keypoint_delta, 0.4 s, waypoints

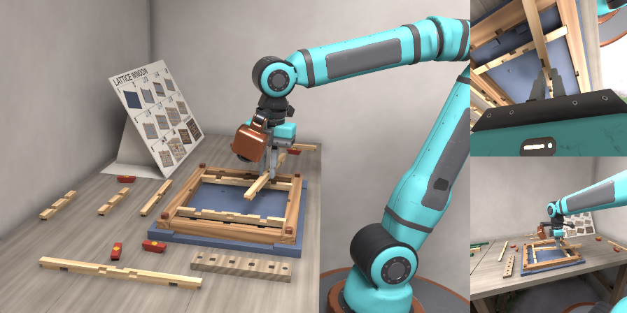R 90 379 1011, 0 100 1, 94 0 -34, 13. Camera 1264, 1 32 95, 100 -4 0

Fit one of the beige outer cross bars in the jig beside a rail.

R503527454512500489488500505
